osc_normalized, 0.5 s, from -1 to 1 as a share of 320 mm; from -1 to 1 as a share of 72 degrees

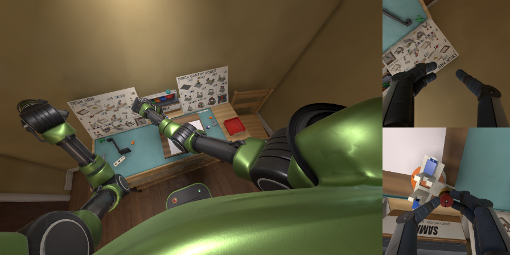R 635 32 114, 0 2 -100, -24 97 2, 16, tips 0 -19 145, 12 15 146, -12 15 146. L 634 445 422, 63 21 -75, 40 74 54, 36, tips 0 27 145, 12 -26 146, -12 -26 146. Base. Camera 98 -20 890, 47 -17 -87, -33 -94 0

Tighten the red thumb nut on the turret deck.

[0.000, 0.002, 0.000, -0.001, -0.001, -0.017, 0.98, 0.000, -0.006, 0.002, 0.000, 0.000, 0.000, 0.000, 0.000, 0.000, 0.001, 0.001, -0.001, 0.000, 0.000, 0.000, 0.42, 0.000, 0.000, 0.000, 0.000, 0.000, 0.000, 0.000, 0.000, 0.000, 0.000, 0.000, 0.000]
